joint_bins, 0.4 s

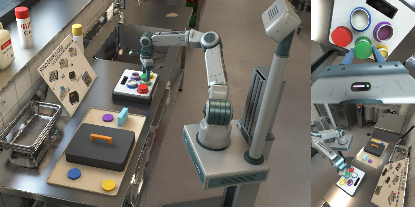R joints -73 -63 -108 83 -60 76 -37, 275 -548 106, 1 0 -100, 10 -100 0, 56. Torso joints 538. Base. Camera 653 1225 1217, -20 -79 -58, -98 21 4

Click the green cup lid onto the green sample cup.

129 127 127 129 127 126 128 107 128 128 128 128
